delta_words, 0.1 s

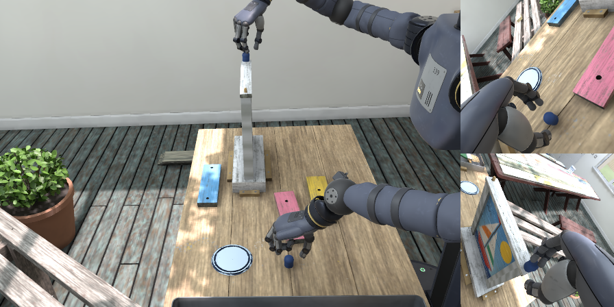R 40 419 1286, -2 100 -1, -79 -2 -61, 27, tips 15 25 124, 24 68 125, 6 67 123, -10 40 66, -21 40 59. L 103 724 719, 0 100 0, 93 0 -37, 41, tips 15 -19 124, 24 -74 126, 6 -75 126, -10 -40 66, -21 -39 59. Base. Camera 779, -3 53 85, 100 5 0

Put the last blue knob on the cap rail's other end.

R down 18 away 2 tipaway 1 tipright 1 open 2t500500500i500500500m500503503r500500500l500499501 L left 1 down 7 away 2 tipaway 0 open 1t500500500i500500500r500500500l499500500 B500500500
